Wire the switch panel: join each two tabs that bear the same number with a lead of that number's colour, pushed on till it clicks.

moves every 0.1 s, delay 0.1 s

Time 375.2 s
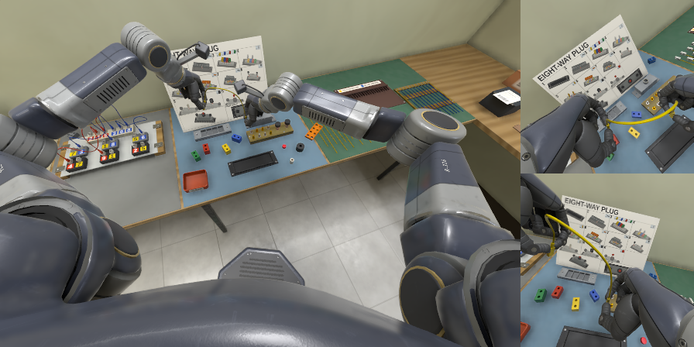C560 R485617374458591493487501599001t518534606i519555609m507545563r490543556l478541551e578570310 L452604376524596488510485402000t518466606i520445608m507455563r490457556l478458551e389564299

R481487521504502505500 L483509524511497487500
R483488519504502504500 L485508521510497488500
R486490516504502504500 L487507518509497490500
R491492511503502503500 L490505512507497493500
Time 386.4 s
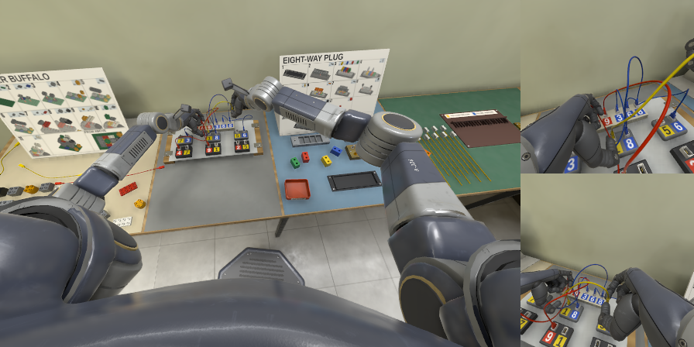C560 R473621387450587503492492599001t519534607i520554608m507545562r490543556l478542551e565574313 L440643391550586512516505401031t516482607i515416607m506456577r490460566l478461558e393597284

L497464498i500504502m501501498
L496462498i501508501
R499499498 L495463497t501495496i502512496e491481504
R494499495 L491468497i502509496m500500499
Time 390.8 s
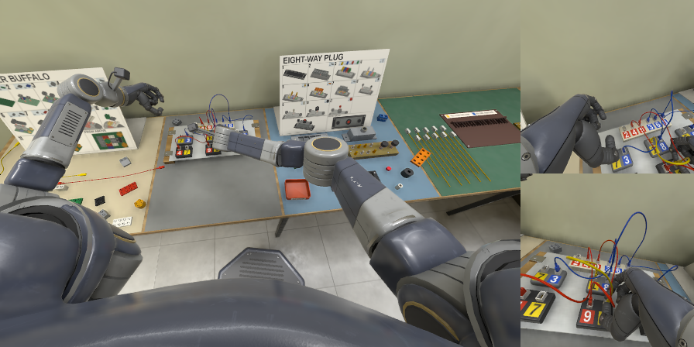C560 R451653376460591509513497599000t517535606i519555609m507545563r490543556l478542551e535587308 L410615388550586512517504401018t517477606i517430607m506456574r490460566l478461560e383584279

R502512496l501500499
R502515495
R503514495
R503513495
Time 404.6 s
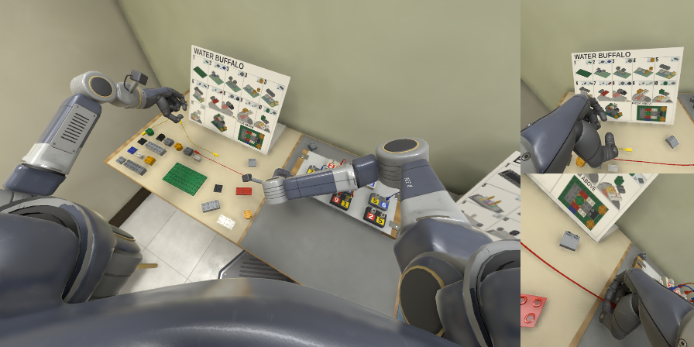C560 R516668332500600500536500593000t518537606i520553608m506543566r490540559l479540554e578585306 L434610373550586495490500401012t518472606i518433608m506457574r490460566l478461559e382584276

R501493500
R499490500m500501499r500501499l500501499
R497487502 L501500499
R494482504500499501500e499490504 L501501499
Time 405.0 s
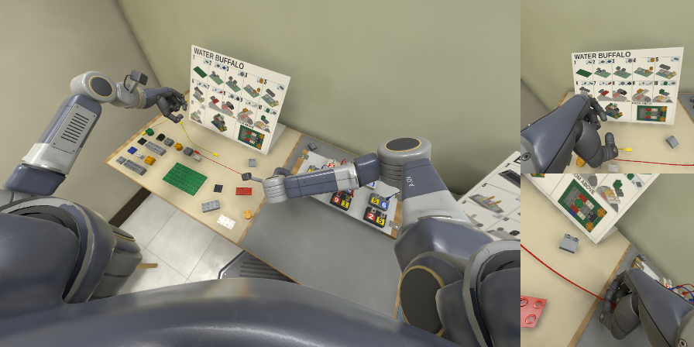C560 R515666332500600500536500593000t518537606i520552608m506543564r490541557l478541552e578584306 L434610373550586495490500401012t518472606i518433608m506457574r490460566l478461559e382584276

R492478505500498502500m500501499r499502499e499487505 L501501498
R490473506e499486506 L500501498
R488469507500498501500e497486506 L500502498
R485465510501497502500e496483507 L501503498
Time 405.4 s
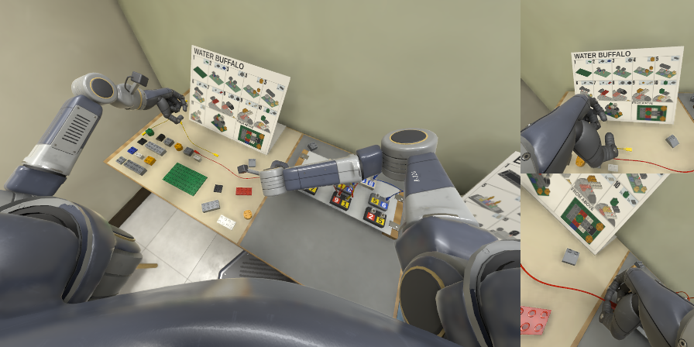C560 R511655335498600500534500594000t518537606i520552608m506545563r490543556l478542551e577578309 L434611372550586495490500401012t518472606i518433608m506457574r490460566l478461559e382585276

R483462511501497502500e495482507 L501503498
R481459512500497502500e493482507 L501503499
R479457514500496503500e491479507 L500503499
R478456515501496503500e490479507 L501504498
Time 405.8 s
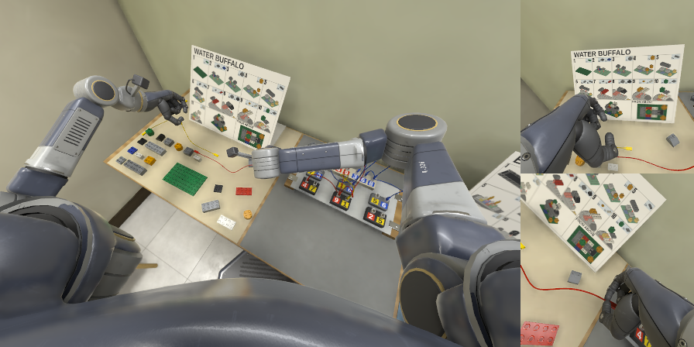C560 R503638341495600500529501596000t518537606i520552608m506545563r490543556l478542551e574569312 L434613372550586495490500401012t518472606i518433608m506457574r490460566l478461559e382586275

R478454515501496503500e489480506 L501504498
R479454515501496503500e490480505 L501505498
R481454515501496503500e490479504 L500506498
R484454515501496502500e490478504 L501508498
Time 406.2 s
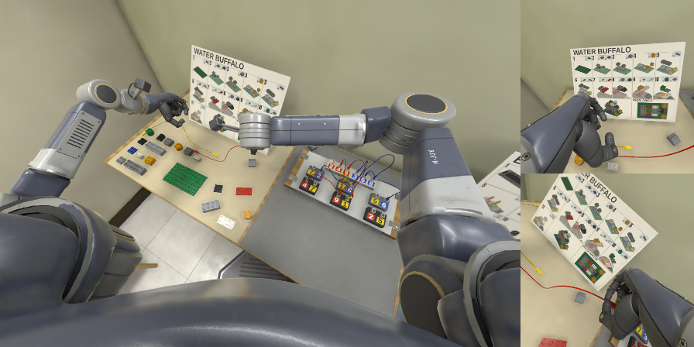C560 R494621347491600501524501597000t518537606i520552608m506545563r490543556l478542551e571562314 L434615372550586495490500401012t518472606i518433608m506457574r490460566l478461559e383587275

R487454515501496502500e493480502 L501509498
R491453515501497503500e497480500 L501511498
R496452515501497503500e499478499 L500513499
R499453513500497502500 L501515498
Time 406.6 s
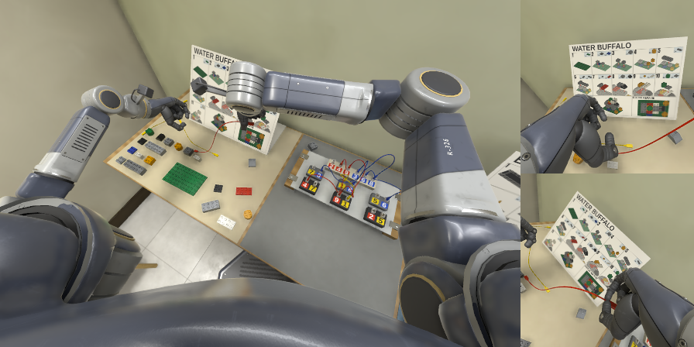C560 R488600354488599502518500598000t518537606i520552608m506545563r490543556l478542551e567552315 L434619372550586495490500401012t518472606i518433608m506457574r490460566l478461559e383589274

R502454513501497502500 L501515498
R504459512501497502500i501495496 L501516499
R507462511500498502500e503484497 L500515499
R508467509500499502500e503485497 L501514499
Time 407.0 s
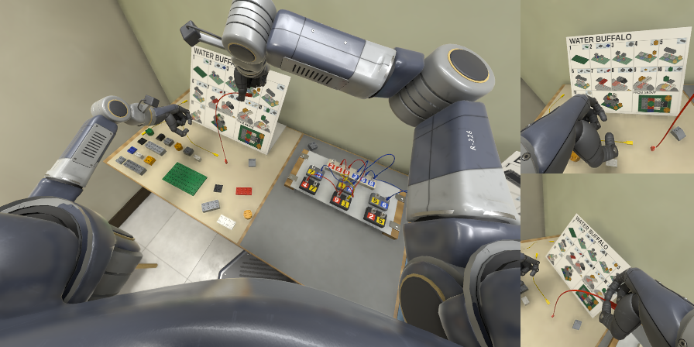C560 R488580360485599502513500599000t518537606i520552608m506545563r490543556l478542551e567545314 L434627371550586495490500401012t518472606i518433608m506457574r490460566l478461559e385593273

R509471507501499501500e503488497 L501513499
R508476505501499501500e503491497 L501511499
R506481504501499501500 L501508499
R504486503 L501505499
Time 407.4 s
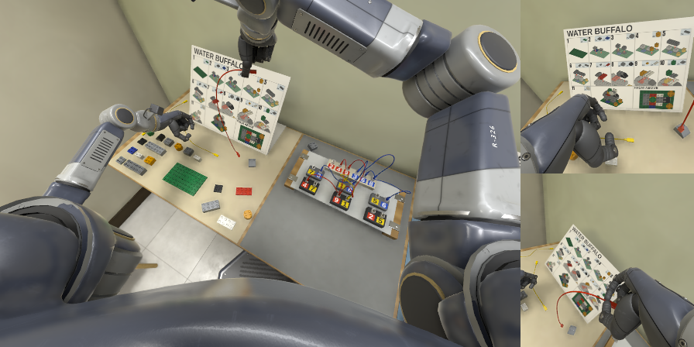C560 R491568364483599502512500599000t518537606i520552607m506545563r490543556l478542551e569539313 L434633371550586495490500401012t518472606i518433608m506457574r490460566l478461559e387596272

R504491502 L501503499
R502495500500499500500
hold
hold
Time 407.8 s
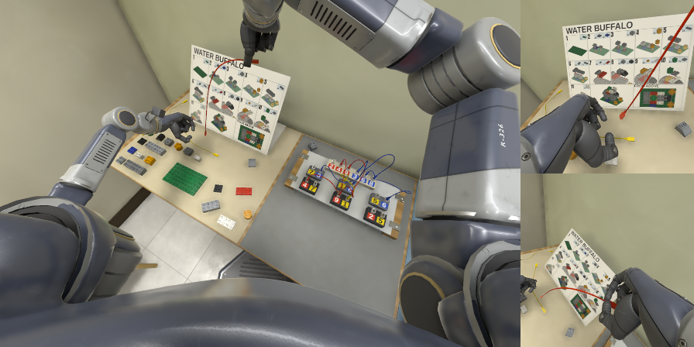C560 R492563366483598502510500599000t518537606i520552607m506545563r490543556l478542551e569538312 L434635372550587495490500401012t518472606i518433608m506457574r490460566l478461559e387597272

hold
hold
hold
hold
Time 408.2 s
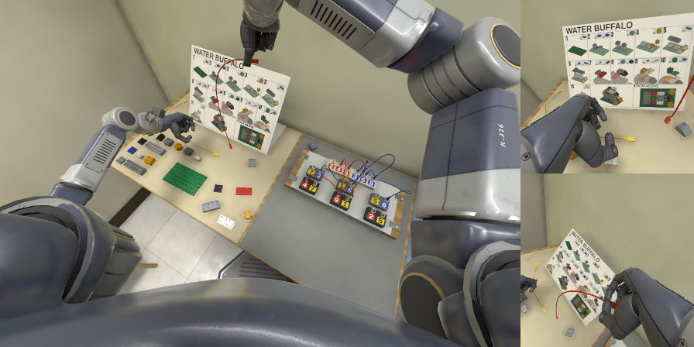C560 R492563365483598502510500599000t518537606i520552607m506545563r490543556l478542551e569538312 L434635371550586495490500401012t518472606i518433608m506457574r490460566l478461559e387597272

hold
hold
hold
hold
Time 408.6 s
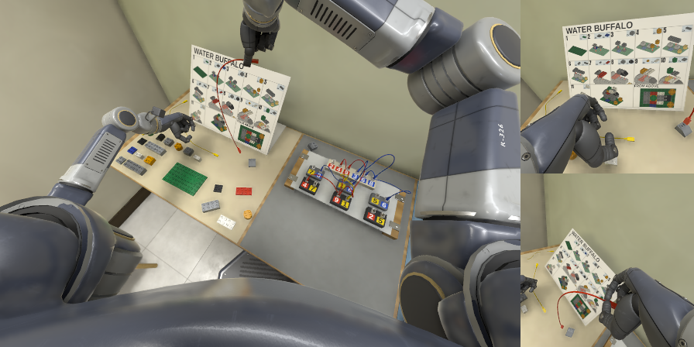C560 R492563365483598502510500599000t518537606i520552607m506545563r490543556l478542551e569538312 L434635371550586495490500401012t518472606i518433608m506457574r490460566l478461559e387597272

hold
hold
hold
hold
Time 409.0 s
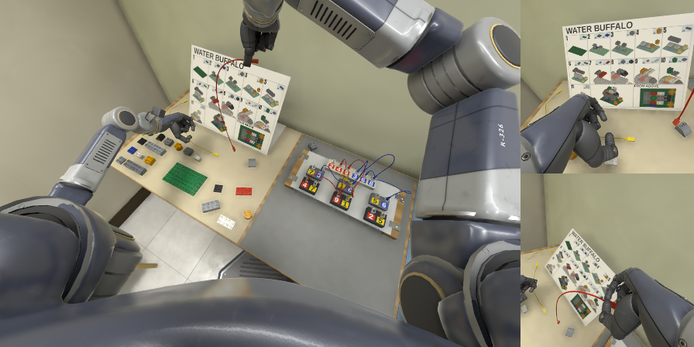C560 R492563365483598502510500599000t518537606i520552607m506545563r490543556l478542551e569538312 L434635371550586495490500401012t518472606i518433608m506457574r490460566l478461559e387597272

hold
hold
hold
Rt500504499
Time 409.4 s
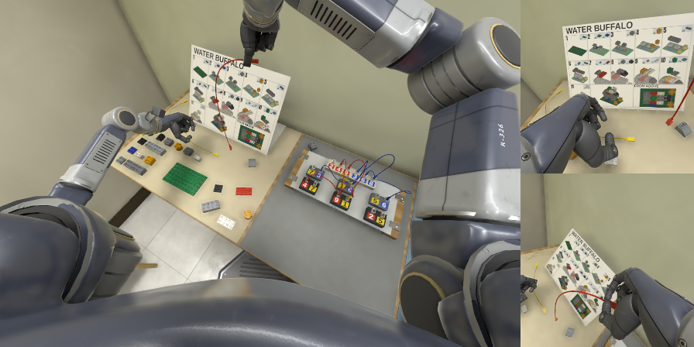C560 R492563365483598502510500599000t518537606i520552607m506545563r490543556l478542551e569538312 L434635371550586495490500401012t518472606i518433608m506457574r490460566l478461559e387597272

hold
hold
hold
hold
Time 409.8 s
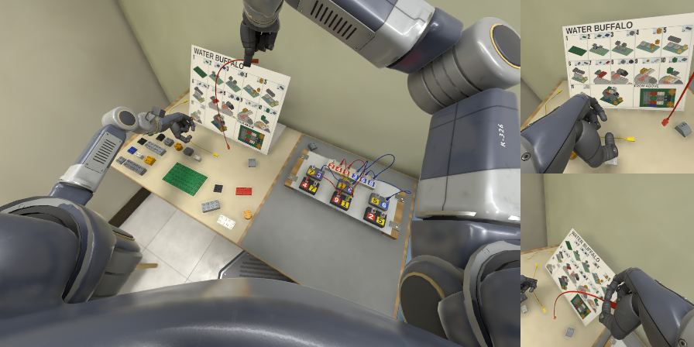C560 R492563365483598502510500599000t518537606i520552607m506545563r490543556l478542551e569538312 L434635371550586495490500401012t518472606i518433608m506457574r490460566l478461559e387597272

hold
hold
hold
hold
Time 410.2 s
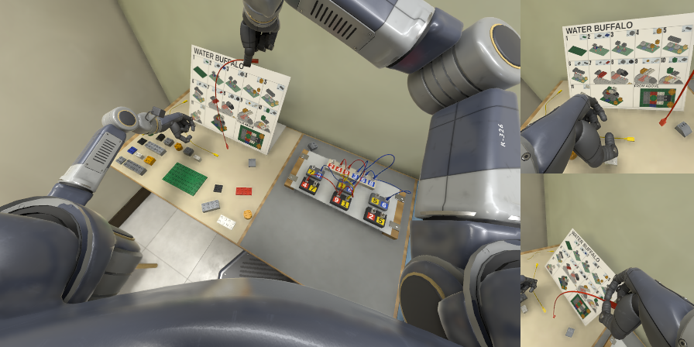C560 R492563365483598502510500599000t518537606i520552607m506545563r490543556l478542551e569538312 L434635371550586495490500401012t518472606i518433608m506457574r490460566l478461559e387597272

hold
hold
hold
hold
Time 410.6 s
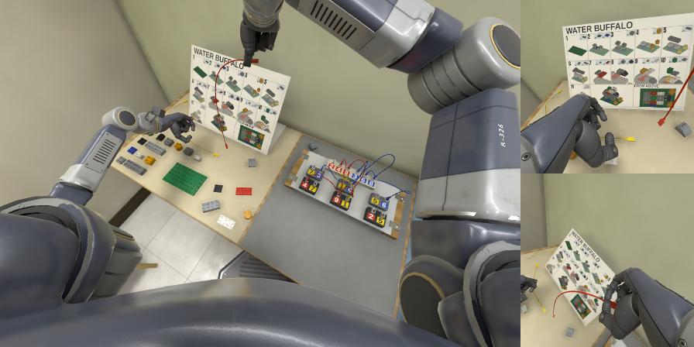C560 R492563365483598502510500599000t518537606i520552607m506545563r490543556l478542551e569538312 L434635371550586495490500401012t518472606i518433608m506457574r490460566l478461559e387597272

hold
hold
hold
hold
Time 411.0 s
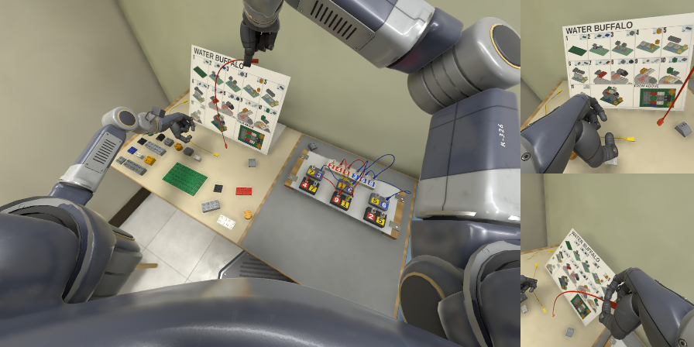C560 R492563365483598502510500599000t518537606i520552607m506545563r490543556l478542551e569538312 L434635371550586495490500401012t518472606i518433608m506457574r490460566l478461559e387597272

hold
hold
hold
hold
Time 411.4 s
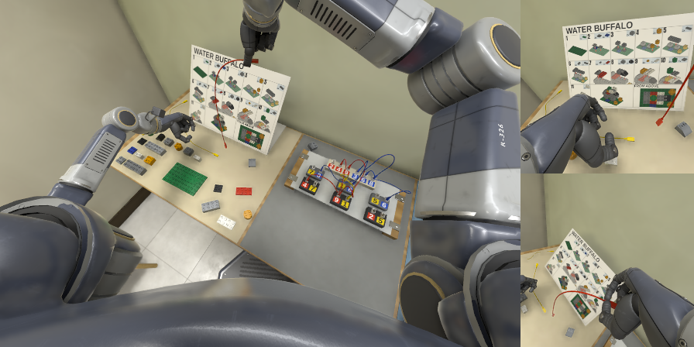C560 R492563365483598502510500599000t518537606i520552607m506545563r490543556l478542551e569538312 L434635371550586495490500401012t518472606i518433608m506457574r490460566l478461559e387597272

hold
L506502497
L514506496501501500500
L525511495503501500500e506508499
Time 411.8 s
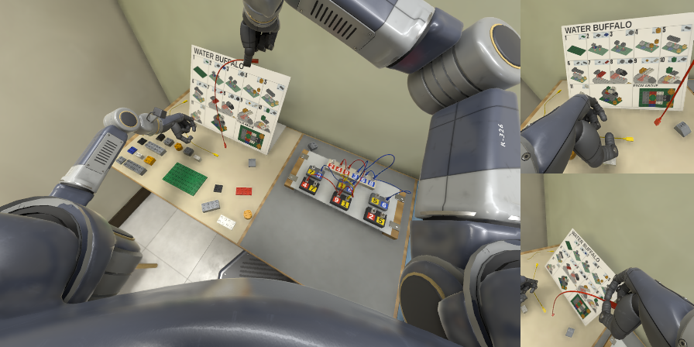C560 R492563365483598502510500599000t518537606i520552607m506545563r490543556l478542551e569538312 L436636371550586495489501401012t518472606i518433608m506457574r490460566l478461559e388598272

L533514493504502499500e508511498
L537515492504502499500e510514498
L538515492504502499500e512515500
L536511493
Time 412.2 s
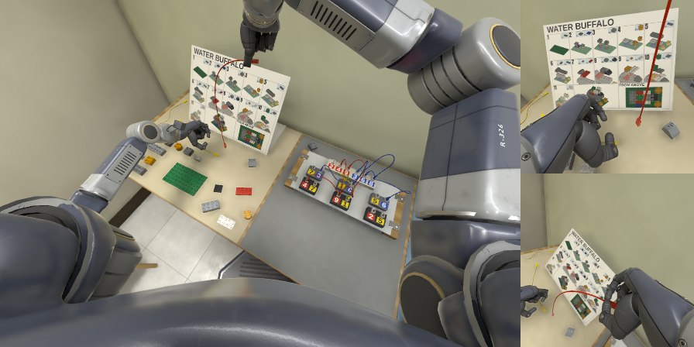C560 R492564365483598502510500599000t518537606i520552607m506545563r490543556l478542551e569538312 L452643368551586498486506401012t518472606i518433608m506457574r490460566l478461559e392604270

L532506494501501499500
L526502495501501500500
L520500496
L514498497
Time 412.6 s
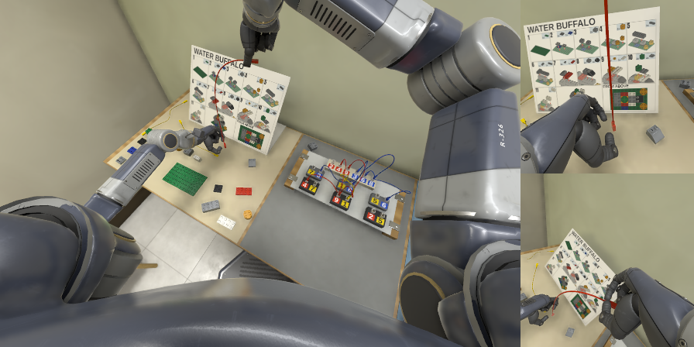C560 R492564365483598502510500599000t518537606i520552607m506545563r490543556l478542551e569538312 L463645366551586499485508401012t518472606i518433608m506457574r490460566l478461559e395607272

L508499498
L504499498
hold
L501499499
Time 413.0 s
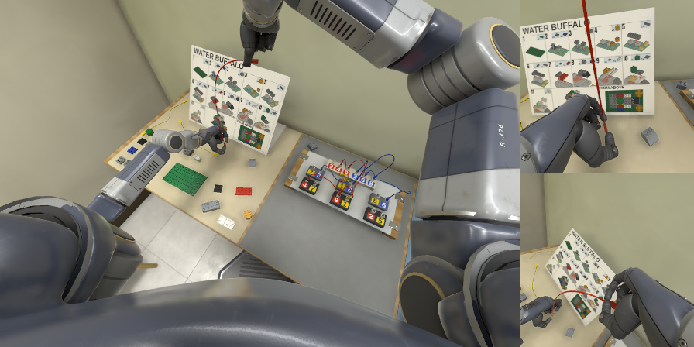C560 R492564365483598502510500599000t518537606i520552607m506545563r490543556l478542551e569538312 L465645366551586499485508401012t518472606i518433608m506457574r490460566l478461559e396607272

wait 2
L500500500
L499500500501499501500t500496500i500504500
L499499500t500495500i500505500
Li500505500
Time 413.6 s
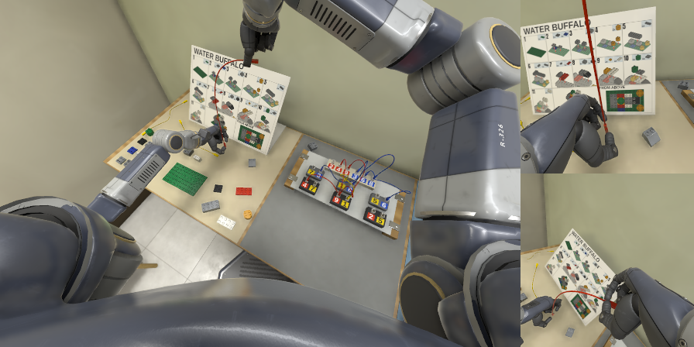C560 R492564365483598502510500599000t518537606i520552607m506545563r490543556l478542551e569538312 L465645366551586500486508401010t518471606i518435608m506457574r490460566l478461559e396607272

Li501505500
Li501505500
Lt500499500i501505500
Lt500498500i500505500
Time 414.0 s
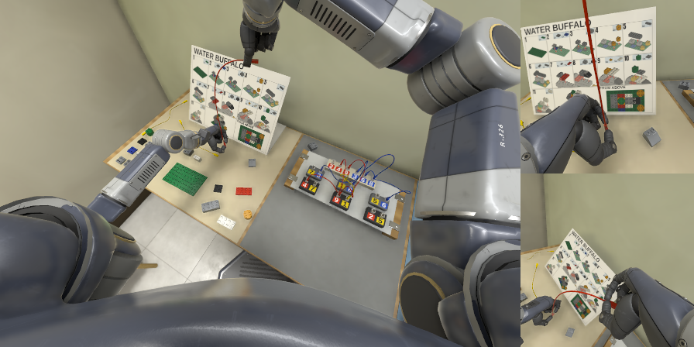C560 R492564365483598502510500599000t518537606i520552607m506545563r490543556l478542551e569538312 L465645366551586500486508401003t518467606i519441608m506457574r490460566l478461559e396607272

Lt500497500i500505500
Lt500498500i500503500
Lt500499499i500502498m500500499
Lt501497497i501504496m500500497r500500497l501500498
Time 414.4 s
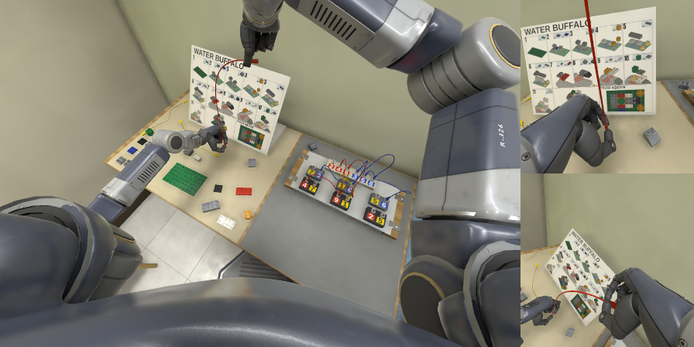C560 R492564365483598502510500599000t518537606i520552607m506545563r490543556l478542551e569538312 L465645366551586500486508401001t517466607i518444609m506457574r490460566l478461559e396607272

hold
Lt501495498i501505498m500500497r500500497l501500497
Lm500500497r500500497
Lm500500497r500500497l501500498
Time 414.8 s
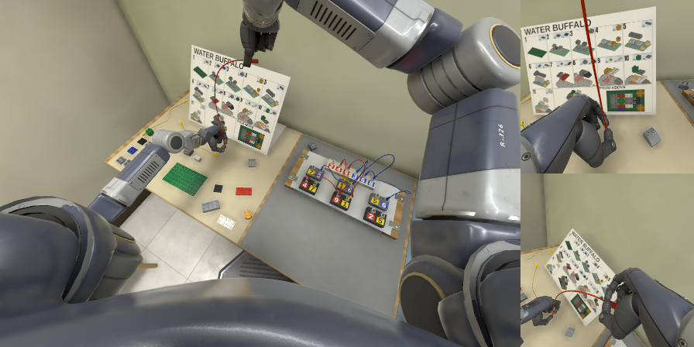C560 R492564365483598502510500599000t518537606i520552607m506545563r490543556l478542551e569538312 L465645366551586500486508401000t518466606i519445608m506456571r490460563l479461556e396607272

Lm500500497r500500497l500500498
hold
Rt501504499i500494496 Lt500494498i501506497m500500497r500499497l500500498
R502502499500500502500t501505498i500493495 L500495499t500493497i501507496m500500497l500499498
R503507498500500503500t501506498 L499491499500501501500m500500497r500499498l500499498e495493505
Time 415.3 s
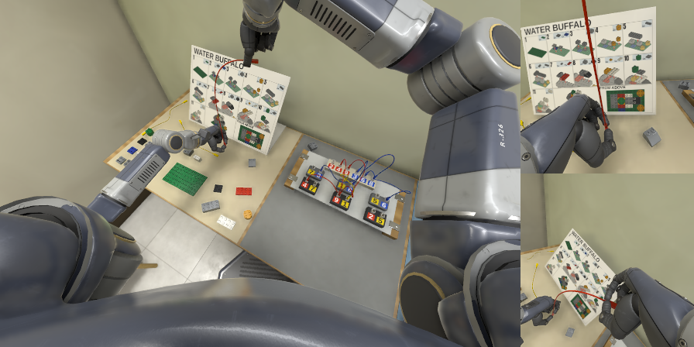C560 R492564365483598502510500599000t518537606i520552607m506545563r490543556l478542551e569538312 L465645366551586500486508401000t518466606i519445608m507456567r490460560l479461554e396607272

R505512498501500506500 L497484500500501502500t501492497i502508496m500500497r500499498l500499498e493490507
R507517499501500508500 L496478500500500503500m500499498e492488507
R508523499501500510500 L495471500501500503500e491485508
R508528498501500512500 L493466501501501504500m500499499r499499499l500499499
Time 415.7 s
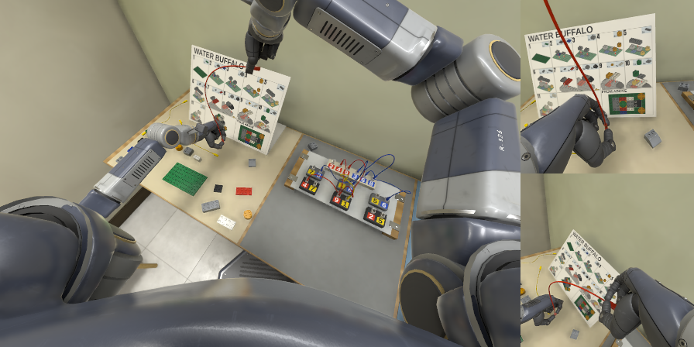C560 R493569366475597503510500599000t519538606i519552607m506545563r490543556l478542551e575543312 L463639367549587500485508401000t518465606i520445609m507456564r490459557l478459552e393604274

R509533498501501515500 L492460501500501505500
R509537498501500516500e530542487 L492456501500501505500
R507539498502500515500 L492454501500501506500e488469517
R504538498502500514500 L494453501500501507500e490465519
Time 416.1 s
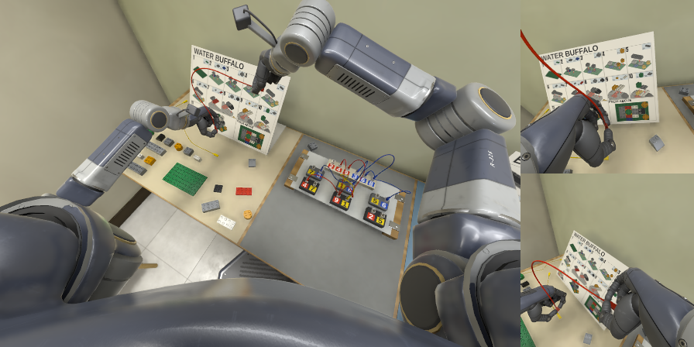C560 R495583365455589504510501599000t519538606i519553608m506545563r490543556l478542551e587559308 L459622368543590500483508402000t518465607i520445609m507455563r490458556l478458551e388594279

R500538498501500513500 L496453501501501508500e493463521
R496540499501500512500 L498453500501502510500e495462522
R492540500501500510500 L500452500500502511500e499458524
R490539500501500509500 L503452501500502511500e503457524
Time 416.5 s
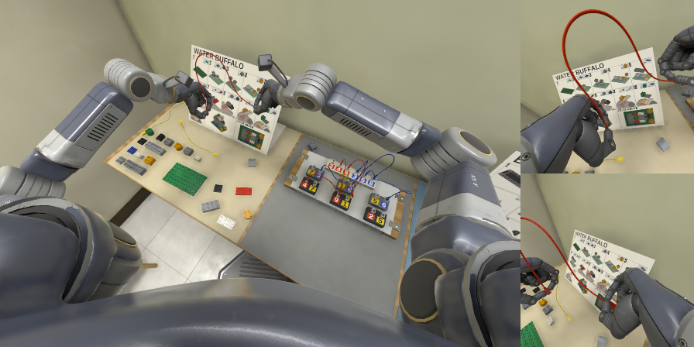C560 R494600365438578506510500599000t519538606i519553608m506545563r490543556l478542551e593577301 L456602368531595500481507402000t518465607i520445609m507455563r490458556l478458551e384578287

R489537499501500508500 L503455501501502511500e505458521
R490533499501501506500 L503460500501502510500
R491527499501501505500 L503467499500501509500
R493521500501500504500 L502473499500501507500
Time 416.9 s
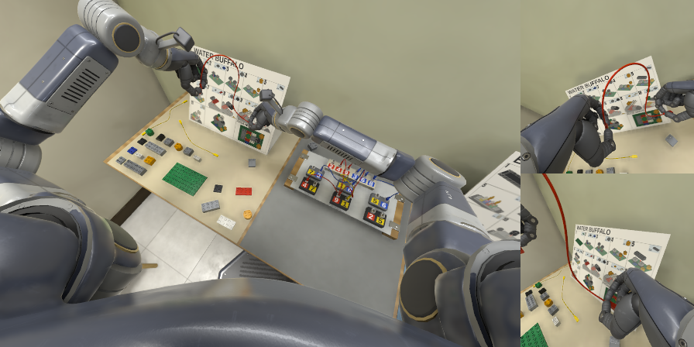C560 R489616366429571507510500599000t519538606i519553608m506545563r490543556l478542551e590591296 L457583369515599500477504403000t518465607i520445609m507455563r490458556l478458551e386561295

R495515499500500503500 L502481499501501505500
R497510499500500502500t500504499i501494496 L501488499
Rt500501500i500498499 L501493499500500501500
R500501499t500499500i500501500 L501497499500500501500
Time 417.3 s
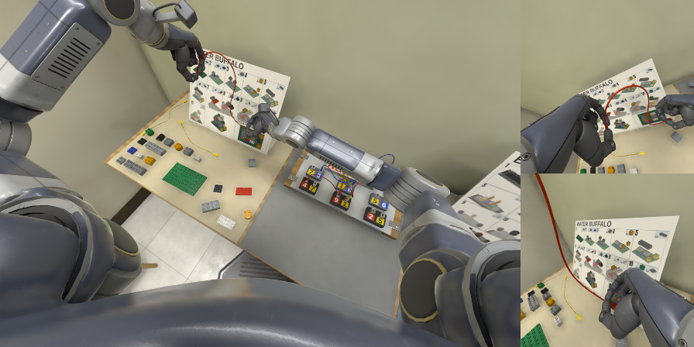C560 R486624366426567507510500599000t519537606i519553608m506545563r490543556l478542551e587598293 L457574369507600501476503403000t518465607i520445609m507455563r490458556l478458551e389553299

Rt500498500i500502500
Rt500496501i499504500
Rt500495500i499507500m500500501r500500501l500500501
Rt499492499i498512500m500499505r500498504
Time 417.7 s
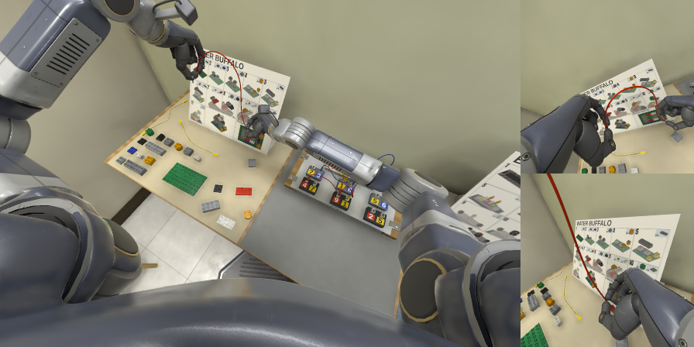C560 R486624366426567508510500599000t518535607i519556608m506545563r490543556l478542551e587598293 L457573369506600501476502403000t518465607i520445609m507455563r490458556l478458551e389552299

Rt499494500m500499506r500499503l501497504
Ri499506500m500500506r500498506l500499503
Rm500500506r500500504
R501499499t500499500m500500505r500500504l501498503
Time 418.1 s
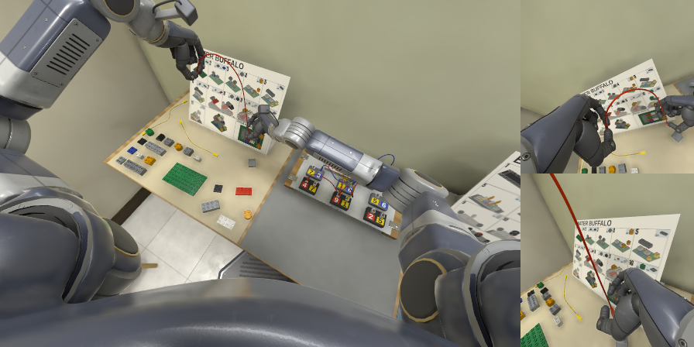C560 R486624366426567508510500599012t518528606i517566608m506544568r490541560l478540555e587598293 L457573369506600501476502403000t518465607i520445609m507455563r490458556l478458551e389552299

R504499499500500499500m500499504r500500502l501498503
R508499498500500497500m500500502r500500502l501499504
R513499498500500495500r500500502
R518499497499500493500m500500501r500500502e511488501
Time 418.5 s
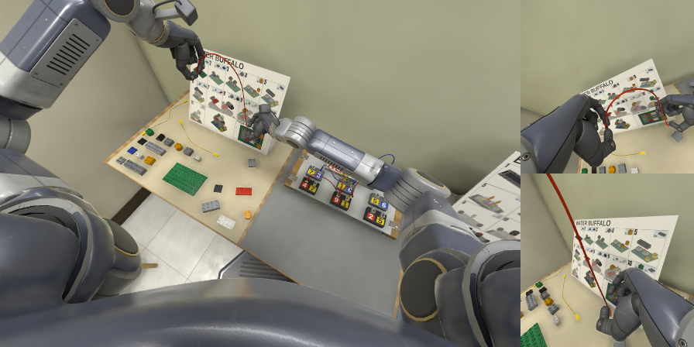C560 R489624366428569508511500599013t518528606i517566608m506543574r490541564l479538559e589596292 L457573369506600501476502403000t518465607i520445609m507455563r490458556l478458551e389552299

R523499497499500492500e514485501
R526499497499500491500r500499501e515484500 Lt502493496i500508495r500499500
R527499496499500490500e513484500
R526499496499500490500e513484499
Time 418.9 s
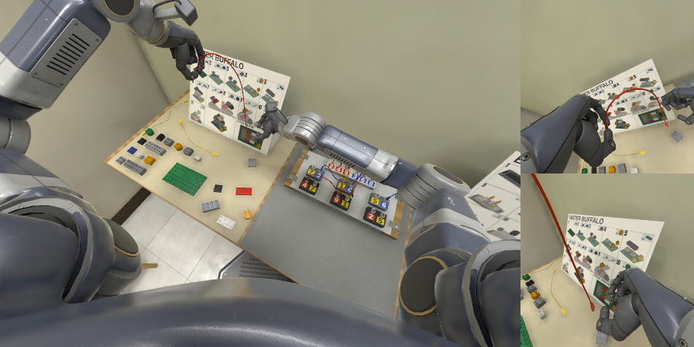C560 R498624365436577507511500599013t518528606i517566608m506543574r490541566l479539560e594592292 L457573369506600501476502403000t518465607i520445609m507455563r490458556l478458551e389552299

R523499497499500491500
R520499498499500492500
R515499497499500494500
R510499498500500496500
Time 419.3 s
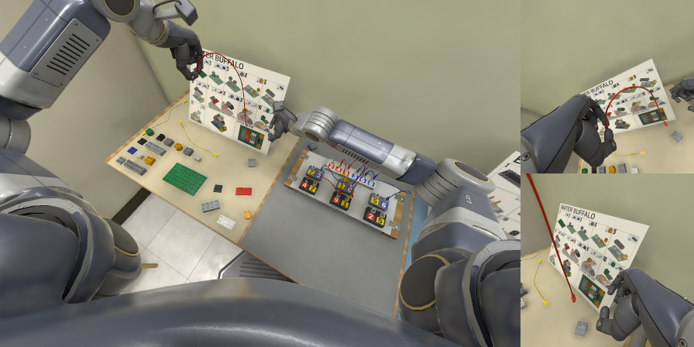C560 R508624364447585506511500599013t518528606i517566608m506543574r490540566l479539560e599586292 L457573369506600501476502403001t519466607i519445608m507455563r490457556l478458551e389552299

hold
hold
R500500499
hold
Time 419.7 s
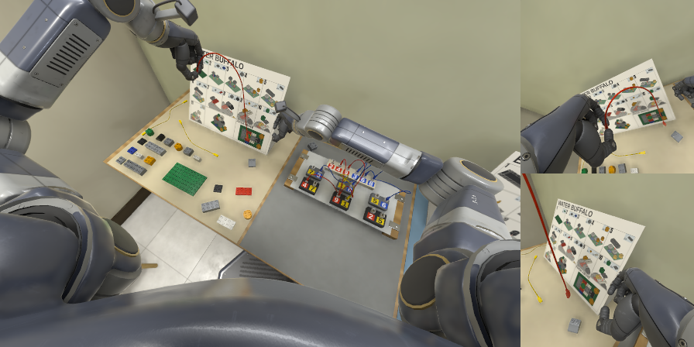C560 R511624364450587505511500599013t518528606i517566608m506543574r490540566l479539560e600585291 L457573369506600501476502403001t519466607i519445608m507455563r490457556l478458551e389552299

hold
hold
hold
hold
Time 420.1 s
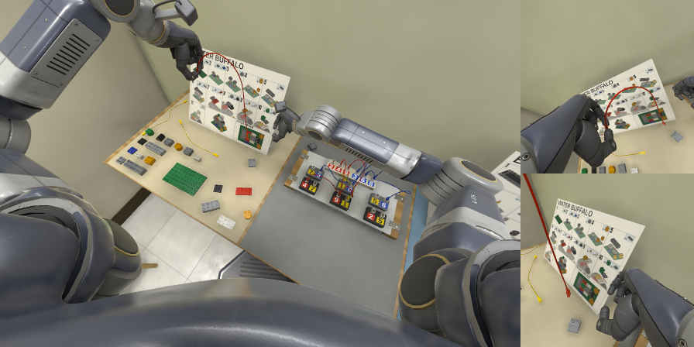C560 R511624364450587505511500599013t518528606i517566608m506543574r490540566l479539560e600585291 L457573369506600501476502403001t519466607i519445608m507455563r490457556l478458551e389552299

hold
R496501501500497500500
R492504503499494500500
R486508506499490500500
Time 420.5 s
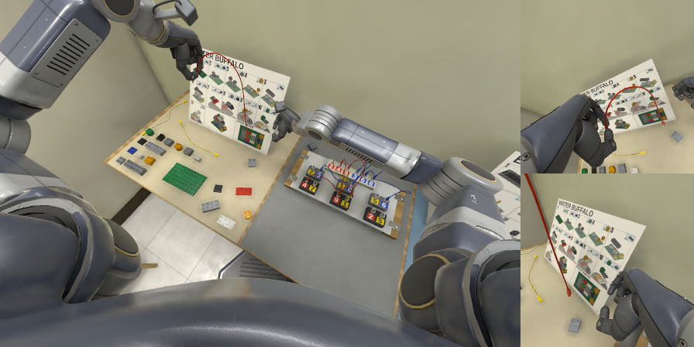C560 R510624364450586504509500600013t518528606i517566608m506543574r490540566l479539560e600585292 L457573369506600501476502403001t519466607i519445608m507455563r490457556l478458551e389552299

R481512508499486500500e486492516
R477513510499484500500e483491518
R476511510499485500500e479495518
R474509506499488500500e477499516
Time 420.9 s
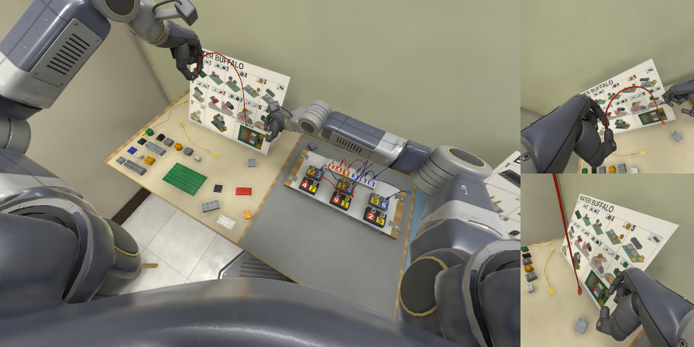C560 R501630368451587491487503599013t518528606i517566608m506543574r490540566l479539560e592581300 L457573369506600501476502403001t519466607i519445608m507455563r490457556l478458551e389552299

R473506501500491500500e478501513
R475503497500495501500e481501510
R479501494
R486500495
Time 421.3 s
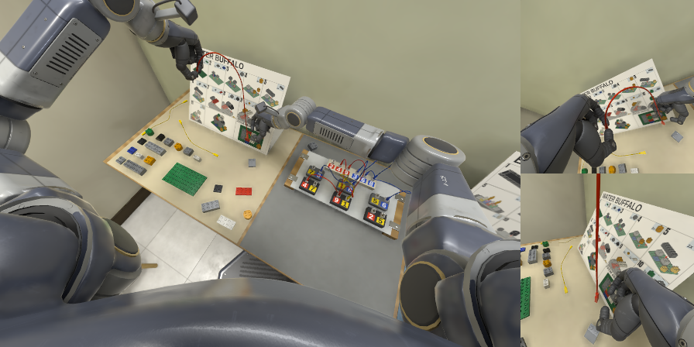C560 R491632369452586485476504597013t518528606i517566608m506543574r490540566l479539560e585581304 L457573369506600501476502403001t519466607i519445608m507455563r490457556l478458551e389552299

R492499496
R497499498
hold
hold
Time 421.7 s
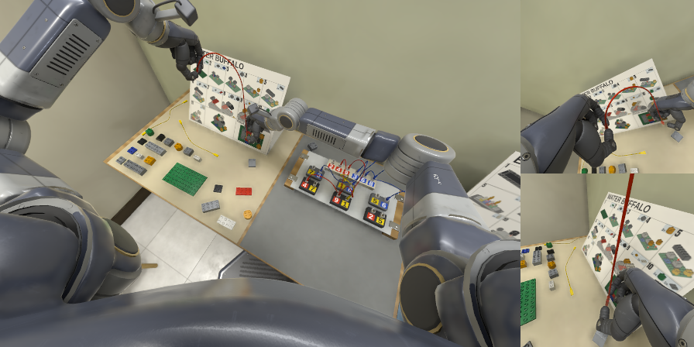C560 R486633368452586485476504597013t518528606i517566608m506543574r490540566l479539560e583582305 L457574369506600501476502403001t519466607i519445608m507455563r490457556l478458551e389552299

hold
R500500500501501500500
R499500502t500504500i501496500
R499500501501500500500t500505500i501495500
Ri501495500
